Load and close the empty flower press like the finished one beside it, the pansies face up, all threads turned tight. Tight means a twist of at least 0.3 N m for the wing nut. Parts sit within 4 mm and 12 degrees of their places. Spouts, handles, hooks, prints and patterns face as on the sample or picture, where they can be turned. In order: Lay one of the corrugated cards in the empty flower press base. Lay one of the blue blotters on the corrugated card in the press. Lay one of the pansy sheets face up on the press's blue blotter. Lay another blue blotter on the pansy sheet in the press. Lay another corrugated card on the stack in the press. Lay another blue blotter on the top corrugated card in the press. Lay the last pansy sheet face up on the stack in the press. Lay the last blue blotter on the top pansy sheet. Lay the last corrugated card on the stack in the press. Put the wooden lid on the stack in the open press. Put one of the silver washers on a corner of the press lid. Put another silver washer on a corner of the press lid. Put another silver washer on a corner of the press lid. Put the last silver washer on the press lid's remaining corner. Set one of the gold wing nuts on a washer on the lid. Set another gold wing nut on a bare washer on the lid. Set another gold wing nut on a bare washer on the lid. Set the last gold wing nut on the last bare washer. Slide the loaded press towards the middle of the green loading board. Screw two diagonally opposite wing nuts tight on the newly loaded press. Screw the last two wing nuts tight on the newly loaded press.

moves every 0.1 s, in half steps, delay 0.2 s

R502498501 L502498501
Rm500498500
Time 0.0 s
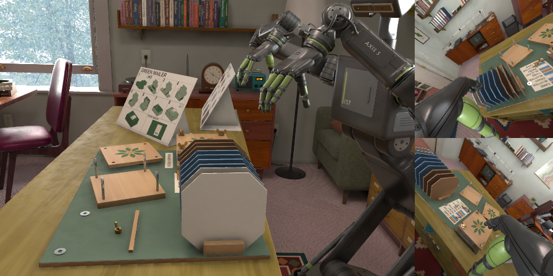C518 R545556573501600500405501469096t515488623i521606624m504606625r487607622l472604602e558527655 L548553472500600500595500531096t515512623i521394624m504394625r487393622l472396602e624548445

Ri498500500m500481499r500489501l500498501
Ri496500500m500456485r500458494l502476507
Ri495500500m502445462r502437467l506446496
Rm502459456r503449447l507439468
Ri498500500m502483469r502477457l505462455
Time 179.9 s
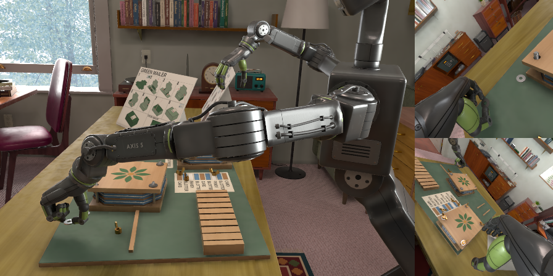C518 R525563595500600500408500461065t515507624i521587625m504587625r487587621l473590609e613541628 L424616445500600500598500480008t518470607i518438608m507456565r491460558l479460552e513549403

L513462590501500498500l500499499e476480542
L511462584r500499499
L508462581
L509466574
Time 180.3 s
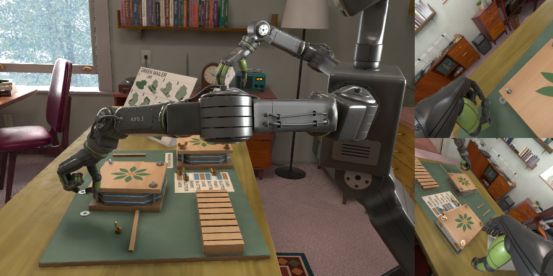C518 R525563595500600500408500461065t515507624i521587625m504587625r487587621l473590609e613541628 L426608462500600500598500480008t518470607i518438608m507455563r490459557l478459551e510545409

L508484547r500498499
L503502515
L501508498
hold
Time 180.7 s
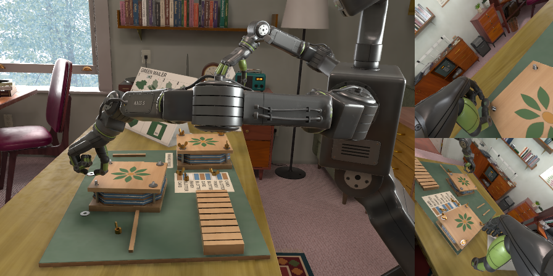C518 R525563595500600500408500461065t515507624i521587625m504587625r487587621l473590609e613541628 L427604475501600500598499480008t517470607i518438608m507455563r490457556l478459551e506543417

hold
hold
L513502500505500503500
L521506502509500505500
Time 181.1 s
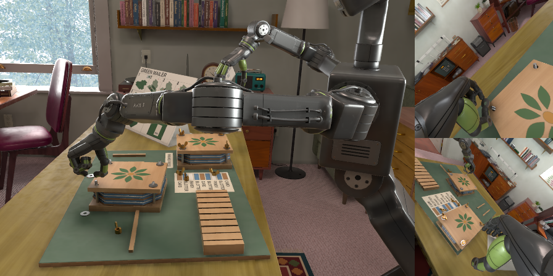C518 R525563594500600500408500461065t515507624i521587625m504587625r487587621l473590609e613541628 L427605475501600500598500480008t517470607i518438608m507455563r490457556l478459551e506543417

L518510500507500504500
L506510501
L501510498
L500506500
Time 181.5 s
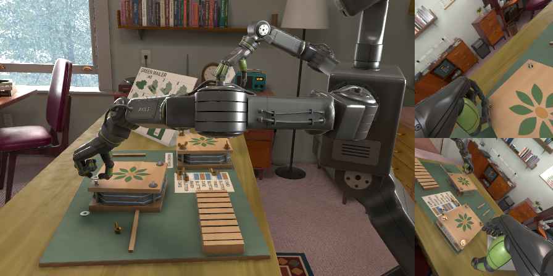C518 R525563594500600500408500461065t515507624i521587625m504587625r487587621l473590609e613541628 L430607475498600505598503480008t517470607i518438608m507455563r490457556l478459551e508544414

L503504499
L503504499
hold
hold
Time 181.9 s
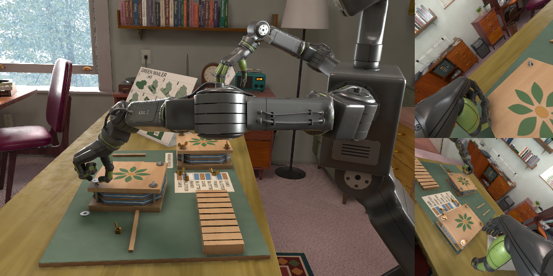C518 R525563595500600500408500461065t515507624i521587625m504587625r487587621l473590609e613541628 L430609476498600505598503480008t517470607i518438608m507455563r490457556l478459551e508545414

hold
L502502501e496496507
L503506499
L503506499
L503506499t501496498i501506497
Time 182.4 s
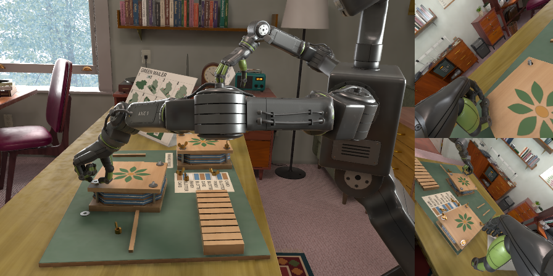C518 R525563595500600500408500461065t515507624i521587625m504587625r487587621l473590609e613541628 L429609476498600505598503480008t517470607i518438608m507455563r490457556l478459551e508545414

Lt500499499i500502499
Lt500501500i500499500
Lt500504501i500497500
Lt500506501i500495500
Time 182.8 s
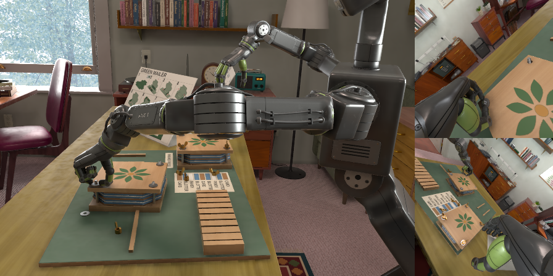C518 R525563595500600500408500461065t515507624i521587625m504587625r487587621l473590609e613541628 L430611475498600505598503480008t518470607i518437608m507455563r490457556l478459551e507545414

Lt499504500i499495500m500501504r500502504l500500502
Lm500502507r500501503l500501503
Lt500500499m500502508r500502507l501502506
Li500500499m500500506r500501504
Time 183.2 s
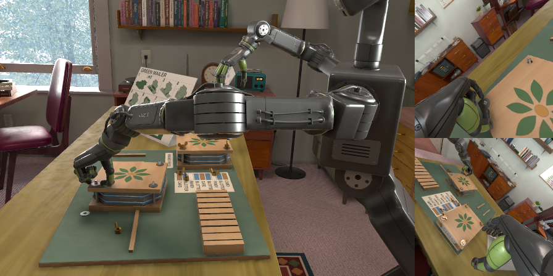C518 R525563595500600500408500461065t515507624i521587625m504587625r487587621l473590609e613541628 L430611476498600505598503480016t517475607i517432608m507456565r490458558l478459552e507545414

L503486499m500499504r500500504l500500503
L503474499m500499503r500500502l500500502
L501466498r500500502l500500502
L500468496500504500500
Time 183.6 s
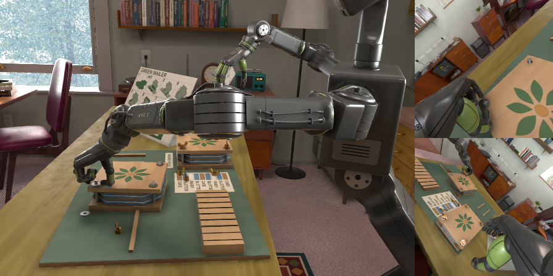C518 R525563595500600500408500461065t515507624i521587625m504587625r487587621l473590609e613541628 L430609476498600505598503480015t517475606i517432607m507457573r490459563l478460557e508544414

L491478478498524499500r500501502
L481492459496544500500
L480514461496548500500
L487534473497542501500
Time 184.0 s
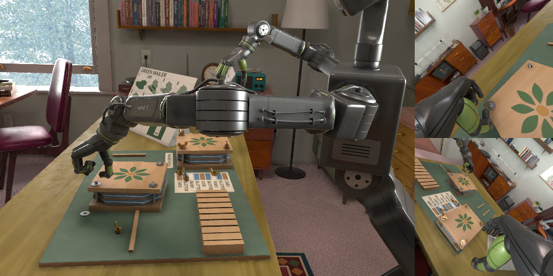C518 R525563595500600500408500461065t515507624i521587625m504587625r487587621l473590609e613541628 L429604474499600504596502473016t517475606i517432607m507456574r490459565l478461559e508543412

L496546487497534501500
L498552495497526501500
L501554498497522501500e492528516
L502554496497520501500
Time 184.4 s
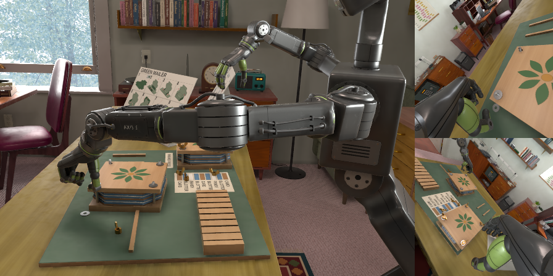C518 R525563594500600500408500461065t515507624i521587625m504587625r487587621l473590609e613541628 L425611467500600502583501445016t517475606i517432607m507456574r490460566l478460559e508550412

L501536498499512502500
hold
hold
hold
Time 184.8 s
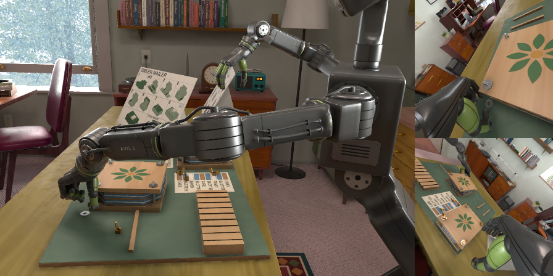C518 R525563595500600500408500461065t515507624i521587625m504587625r487587621l473590609e613541628 L425622467500600500575500434016t517475606i517432607m507456574r490460566l478460559e507556415

hold
hold
L496514503
L490528506
L492530507
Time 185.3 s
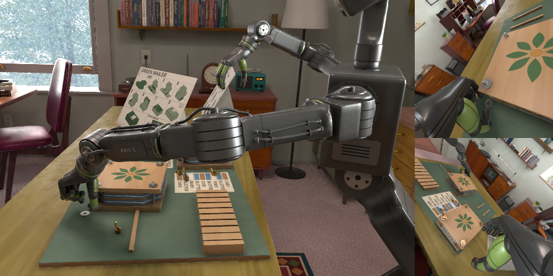C518 R525563595500600500408500461065t515507624i521587625m504587625r487587621l473590609e613541628 L425622467500600500575500434016t517475606i517432607m507456574r490460566l478460559e507556415

L496518503
L502512501
L504506500t500495500i500505500
L503502499
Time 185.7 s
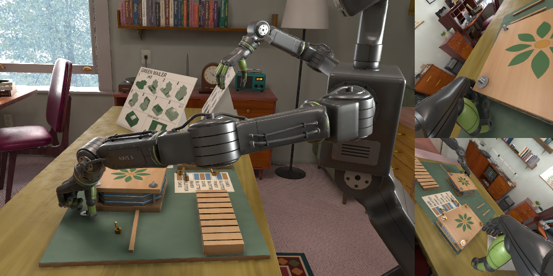C518 R525563595500600500408500461065t515507624i521587625m504587625r487587621l473590609e613541628 L423628468500600500575500434016t517475606i517432607m507456574r490460566l478460559e506560418

L503502499
L503502499t500498500i500505500
hold
Lt500498500i500504500
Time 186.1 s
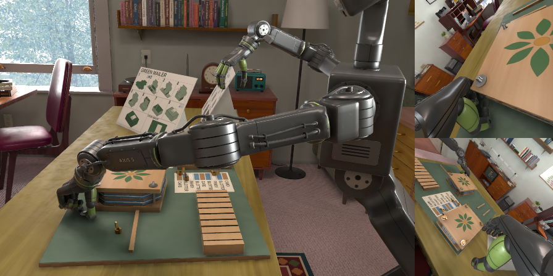C518 R525563595500600500408500461065t515507624i521587625m504587625r487587621l473590609e613541628 L423629468500600501575500434010t517471606i518436607m507456574r490460566l478460559e506560418

Lt500500499i500501499
L504502497t501497498i501503498m500500498r500500498l500500499
L504494497t501495497i501505497m500500497r500500497l501500497
L504484497m500500497
L503474499t500495498i501507498m500500497r500500497
L502462501m500500497r500500497l500500498
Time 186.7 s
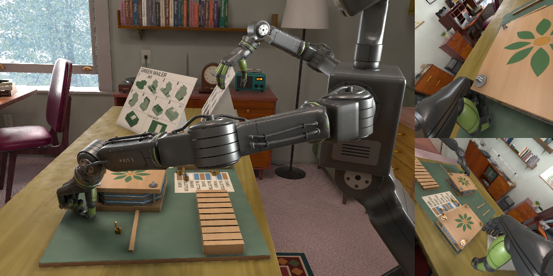C518 R525563595500600500408500461065t515507624i521587625m504587625r487587621l473590609e613541628 L423628468500600500575500434008t518470606i518437607m507456572r490460564l479460557e506560418

L502436501m500500497l500500498
L503412504500498500500i501507497m500500497r500500497l500499498e499456493
L504408518500496500500e499448502
L506418537500494500500m500500497r500499497l500499498e493458514
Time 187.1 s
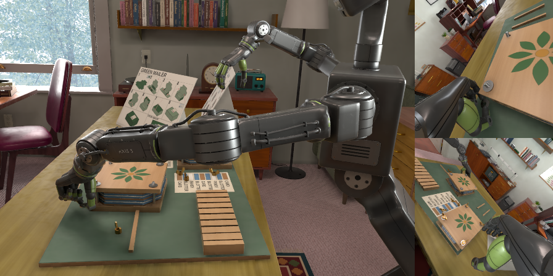C518 R525563595500600500408500461065t515507624i521587625m504587625r487587621l473590609e613541628 L423618468500600500575500434008t518470607i518438608m507456568r490460561l479460555e506554416

L508446564500494500500e485472533
L508474585501494498500m500500497l500499498
L509492597501494498500m500499498r499499499
L509496597500494500500
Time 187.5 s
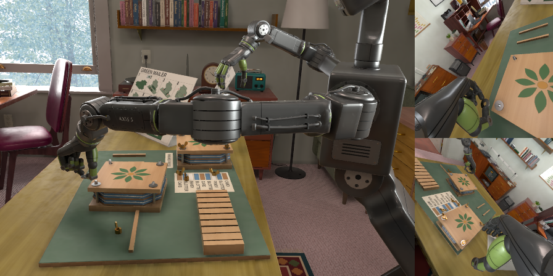C518 R525563594500600500408500461065t515507624i521587625m504587625r487587621l473590609e613541628 L424604478500600501578500437008t518470607i518438608m507456565r491459558l479459552e504547421

L510496595499494502500
L510496595500494500500t499495497r500499499l500500499e487490574
L509498592502494501500e487492579
L508500582
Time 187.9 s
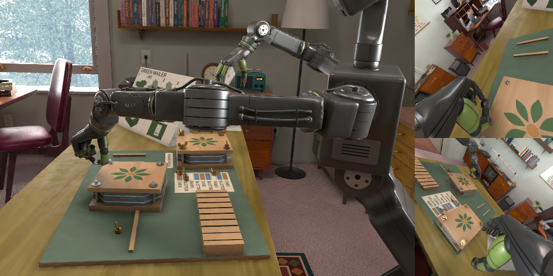C518 R525563595500600500408500461065t515507624i521587625m504587625r487587621l473590609e613541628 L425603497500600500580500440009t518470607i518438608m507455563r490459557l478458552e501546431

L507506548
L503510515500498500500
L502506496
hold
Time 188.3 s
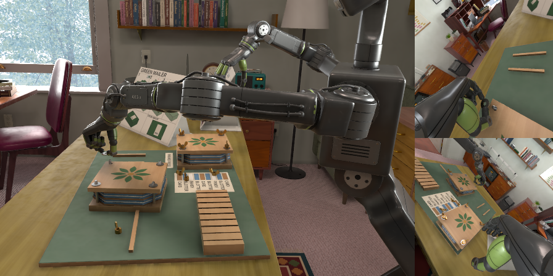C518 R525563595500600500408500461065t515507624i521587625m504587625r487587621l473590609e613541628 L427604514500600501582500443008t518470607i518438608m507455563r490458556l478458551e500545445

hold
hold
hold
hold
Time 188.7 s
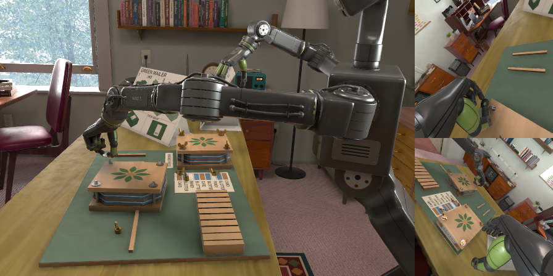C518 R525563595500600500408500461065t515507624i521587625m504587625r487587621l473590609e613541628 L427605513500600501582500443008t518470607i518438608m507455563r490458556l478458551e500545445

L502498496
L501498494
hold
hold
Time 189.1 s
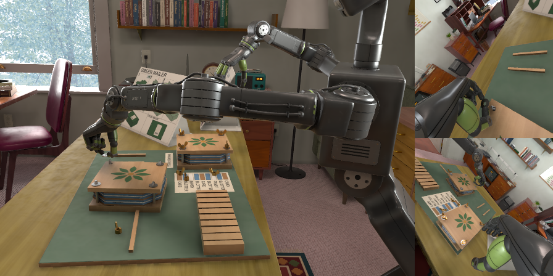C518 R525563595500600500408500461065t515507624i521587625m504587625r487587621l473590609e613541628 L427605513500600501582500443008t518470607i518438608m507455563r490458556l478458551e500545445

L503498499
hold
L509500500503500499500
L520504501507500499500
L520508501508500497500
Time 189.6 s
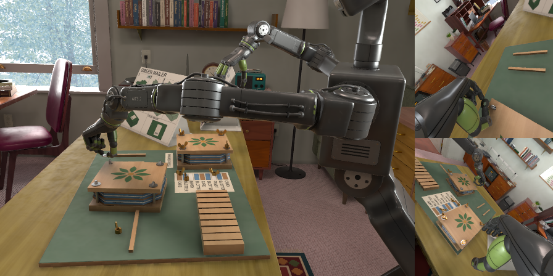C518 R525563595500600500408500461065t515507624i521587625m504587625r487587621l473590609e613541628 L427605513501600502582500443008t518470607i518438608m507455563r490458556l478458551e500545444

L510510498
L503510499
L501508498
L503506499
